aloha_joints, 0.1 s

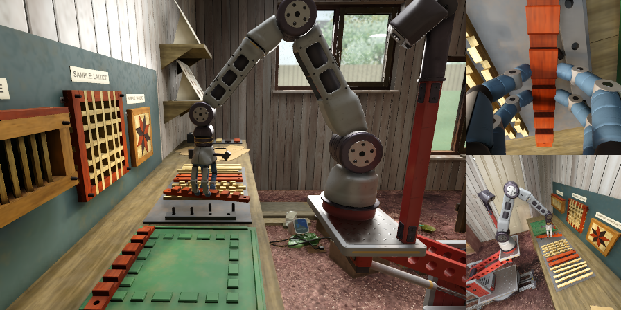R joints 3 23 118 0 39 -79, 757 -27 933, 0 0 -100, 25 97 0, 26, tips 18 -20 147, 18 22 147, -18 21 146, -18 -21 147. Torso joints 395. Camera 657 808 1245, 1 -97 -23, -100 -1 0
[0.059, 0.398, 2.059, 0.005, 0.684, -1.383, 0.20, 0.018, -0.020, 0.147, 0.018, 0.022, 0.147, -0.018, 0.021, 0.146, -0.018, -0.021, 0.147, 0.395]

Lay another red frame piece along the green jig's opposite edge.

[-0.026, 0.370, 2.107, 0.004, 0.665, -1.133, 0.09, 0.018, -0.010, 0.143, 0.018, 0.007, 0.142, -0.018, 0.008, 0.142, -0.018, -0.008, 0.143, 0.395]
